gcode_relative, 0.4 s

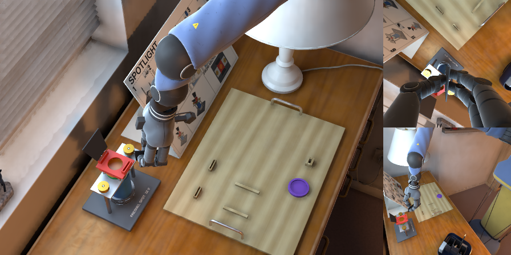R 833 -292 988, 23 7 -97, -58 81 -8, 0, tips 0 -12 176, 15 9 177, -15 8 178. Base. Camera 406 408 2222, 24 -53 -81, -92 -39 -1

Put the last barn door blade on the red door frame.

G91 G1 X24.6 Y17.4 Z18.6 A-10.0 B-3.9 C35.1 S0.0
